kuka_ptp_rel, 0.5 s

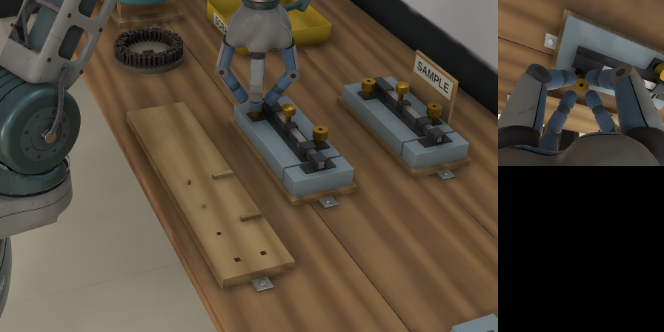R joints -21 -16 29 86 0 65 139, 558 321 65, 0 0 -100, -20 -98 0, 25, tips 0 -22 157, 22 0 157, 0 22 157, -22 0 157. Torso joints 508. Base. Camera 335 -836 730, 15 81 -57, 99 -16 3

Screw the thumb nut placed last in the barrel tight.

PTP_REL {A1 6.07, A2 -8.22, A3 1.19, A4 -2.18, A5 -0.19, A6 0.86, A7 -58.07}
GRIP(25.5)
